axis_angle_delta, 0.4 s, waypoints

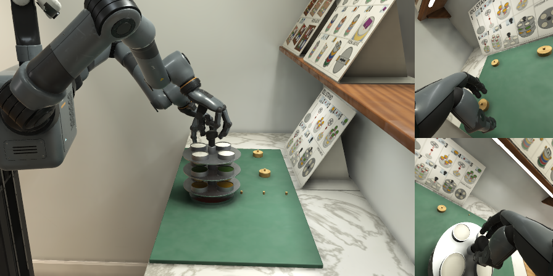R 540 -30 217, 0 0 -100, 90 -43 0, 40, tips 16 18 124, 26 75 125, 6 75 125, -13 41 63. L 555 264 102, 0 0 -100, -87 -50 1, 56, tips 17 -10 124, 27 -82 125, 6 -83 124, -13 -41 66. Base. Camera 344 -1139 561, 15 94 -31, 99 -16 0

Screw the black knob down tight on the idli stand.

right position: -0.2 0.0 -0.1; rotation: 0.02 0.01 1.00 47.9; gripper: 4.0; thumb: 0.0 0.1 0.0; index: 0.0 0.0 0.0; middle: 0.0 0.0 0.0; ring: 0.0 0.0 0.2
left position: 0.0 0.0 -0.1; gripper: 5.6; thumb: 0.0 0.1 0.0; index: 0.0 0.0 0.0; middle: 0.0 0.0 0.0; ring: 0.0 0.0 0.0
base: 0.0 0.0 0.0
